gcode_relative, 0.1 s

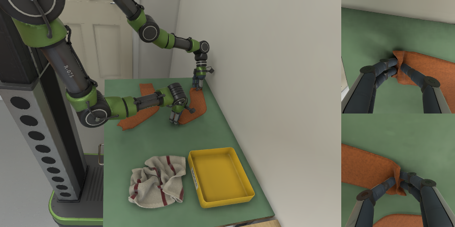R 483 47 868, 0 0 -100, -50 -87 0, 7, tips 0 -13 145, 12 10 147, -12 10 147. L 624 335 868, 0 0 -100, 20 -98 0, 7, tips 0 14 145, 12 -10 147, -12 -10 147. Base. Camera 334 -711 1664, 11 71 -70, 99 -3 12

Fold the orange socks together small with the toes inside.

T1 G91 G1 X0.3 Y1.0 Z0.0 A0.0 B0.0 C0.0 S0.0
T1 M100 (thumb) 0.0 1.1 0.0
T1 M100 (index) 0.0 -1.9 0.0
T1 M100 (middle) 0.0 -1.8 0.0
T2 G91 G1 X0.3 Y-1.4 Z0.1 A0.0 B0.0 C0.0 S0.0
T2 M100 (thumb) 0.0 -1.3 0.1
T2 M100 (index) 0.0 1.8 0.1
T2 M100 (middle) 0.0 1.8 0.1
